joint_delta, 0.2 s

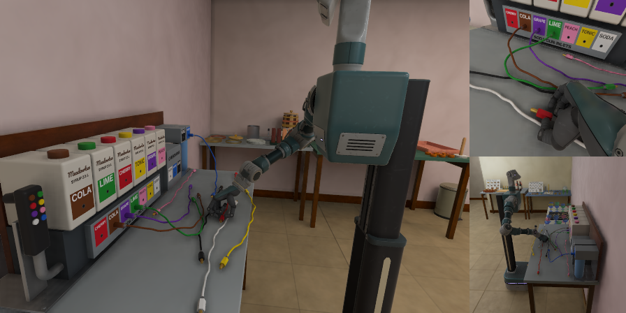R joints 1 63 -43 115 27 -27 65, 401 -163 822, -1 46 -89, 100 3 0, 11, tips 17 28 106, 17 66 107, 6 43 74, -10 40 66, -22 39 59. Torso joints 781. Base. Camera 265 730 1290, 10 -97 -23, -99 -11 3

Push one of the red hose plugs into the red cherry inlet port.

R516497491491511500492501t500500500i500500500m500500500r500500500l500500500 B500500500
